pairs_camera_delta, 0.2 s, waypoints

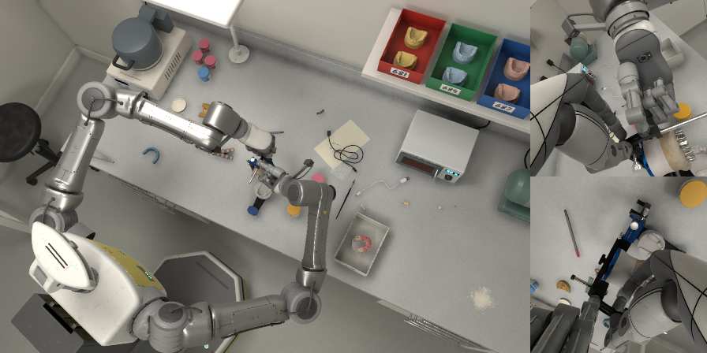R -21 -41 1426, -77 -55 33, 16 33 93, 0, tips 18 41 122, 21 60 124, 7 49 67, -11 47 60. L -5 -72 1420, 13 27 95, -95 -24 20, 0, tips 17 -39 133, 17 -61 135, 6 -48 77, -11 -44 69. Base. Camera 1599, -12 -30 -95

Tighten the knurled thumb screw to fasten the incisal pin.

R: position x=+0 y=+0 z=+1 rotation rx=+0.1 ry=+0.2 rz=-0.2 grip=+1 thumb thumb_x=+10 thumb_y=+20 thumb_z=-9 index index_x=+1 index_y=-17 index_z=-10 middle middle_x=+0 middle_y=+0 middle_z=+0 ring ring_x=+0 ring_y=+0 ring_z=+0 | L: position x=+0 y=+0 z=+0 rotation rx=+2.7 ry=+6.5 rz=+21.9 thumb thumb_x=+1 thumb_y=-13 thumb_z=-4 index index_x=+2 index_y=+14 index_z=-5 middle middle_x=+0 middle_y=+0 middle_z=-3 ring ring_x=+0 ring_y=+0 ring_z=-3 | base forward=+0 left=+0 turn_left=+0.0
